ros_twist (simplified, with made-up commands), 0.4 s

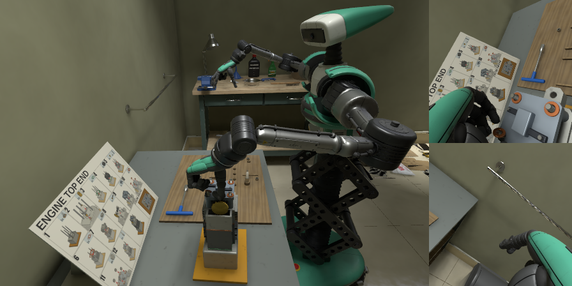R 507 -245 321, 0 1 -100, 98 17 1, 96, tips 15 -13 123, 23 104 125, 6 106 125, -10 40 66, -22 39 59. L 407 582 240, 5 12 -99, -87 49 1, 15, tips 18 -26 106, 17 -68 108, 6 -43 74, -10 -40 66, -21 -39 59. Base. Camera 266 1081 646, 21 -87 -44, -98 -21 -4

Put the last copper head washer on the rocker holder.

right_twist: {linear: {x: 0.000, y: 0.000, z: 0.000}, angular: {x: 0.00, y: 0.00, z: 0.00}}
right_gripper: {position: 0.096}
right_thumb: {thumb_x: 0.000, thumb_y: 0.000, thumb_z: 0.000}
right_index: {index_x: 0.000, index_y: 0.000, index_z: 0.000}
right_middle: {middle_x: 0.000, middle_y: 0.000, middle_z: 0.000}
right_ring: {ring_x: 0.000, ring_y: 0.000, ring_z: 0.000}
right_little: {little_x: 0.000, little_y: 0.000, little_z: 0.000}
left_twist: {linear: {x: -0.004, y: 0.004, z: 0.005}, angular: {x: 0.30, y: -0.14, z: 0.42}}
left_gripper: {position: 0.016}
left_thumb: {thumb_x: 0.000, thumb_y: 0.000, thumb_z: 0.000}
left_index: {index_x: 0.000, index_y: 0.000, index_z: 0.000}
left_middle: {middle_x: 0.000, middle_y: 0.000, middle_z: 0.000}
left_ring: {ring_x: 0.000, ring_y: 0.000, ring_z: 0.000}
left_little: {little_x: 0.000, little_y: 0.000, little_z: 0.000}
cmd_vel: {linear: {x: 0.000, y: 0.000}, angular: {z: 0.000}}
